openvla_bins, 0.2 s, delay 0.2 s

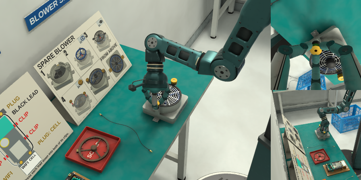R 79 48 1333, 7 71 70, 11 -70 70, 20, tips 0 -18 153, 15 9 152, -17 10 153. Camera 1076, -7 -71 -70

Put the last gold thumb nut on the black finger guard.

128 129 129 128 128 128 9 128 128 128 128 128 128 128 128 128
